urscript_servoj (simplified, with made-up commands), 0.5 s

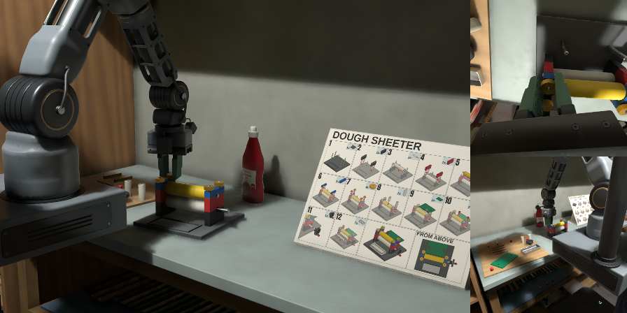R joints -5 27 124 0 30 160, 428 34 107, 0 0 -100, 44 -90 0, 20. Torso joints 450. Base. Camera -606 -1067 483, 74 64 -22, 66 -75 0
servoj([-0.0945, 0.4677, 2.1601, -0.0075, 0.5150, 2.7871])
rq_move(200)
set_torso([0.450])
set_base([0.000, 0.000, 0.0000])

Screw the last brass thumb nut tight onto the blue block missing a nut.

servoj([-0.0945, 0.4682, 2.1597, -0.0066, 0.5154, 2.9672])
rq_move(227)
set_base([0.000, 0.000, -0.0005])
